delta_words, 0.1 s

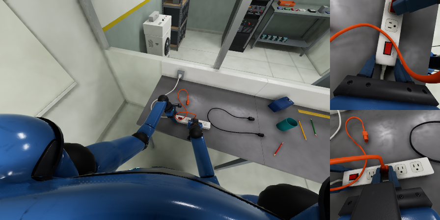R 223 758 400, 19 67 72, 96 1 -26, 21. L 88 789 446, 45 88 -12, -26 0 -97, 52. Base. Camera 811, 0 83 55, 100 0 0

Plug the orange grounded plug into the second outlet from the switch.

R down 23 near 4 tipnear 4 ccw 1 tipleft 1 close 21 L right 1 up 2 away 1 tipaway 0 close 10 B500500500
